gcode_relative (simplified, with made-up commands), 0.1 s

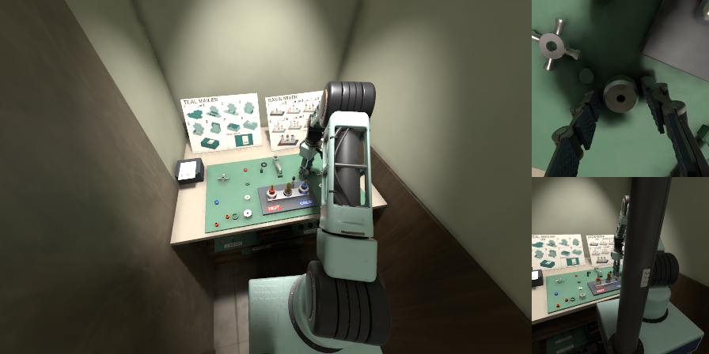R 612 -123 38, 0 0 -100, -69 72 0, 53. Base. Camera -2 129 712, 66 -5 -75, -8 -100 0

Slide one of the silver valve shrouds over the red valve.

G91 G1 X0.0 Y0.0 Z0.0 A0.0 B0.0 C0.5 S28.5
